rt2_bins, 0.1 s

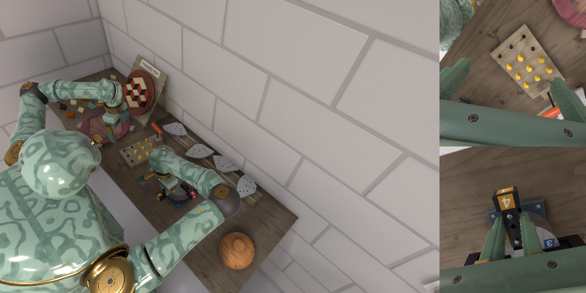R 396 1 105, 0 0 -100, 1 100 0, 20. L 411 321 193, -1 1 -100, 86 51 0, 110. Base. Camera 104 -454 992, 53 40 -75, 69 -72 10

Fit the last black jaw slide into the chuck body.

0 132 128 128 128 128 128 255 128 128 128 128 128 128 0 128 128 128
